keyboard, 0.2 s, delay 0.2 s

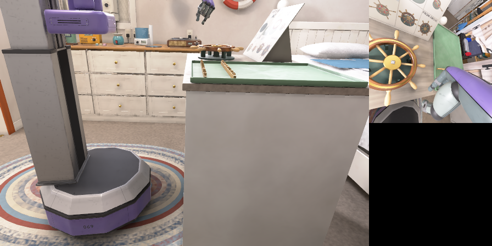R 81 -32 1255, -43 90 8, 64 37 -68, 9, tips 15 28 121, 15 68 123, 7 37 87, -8 32 78, -18 32 70. Base. Camera 1020, 1 39 92, 100 -2 0

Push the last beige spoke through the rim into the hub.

esc
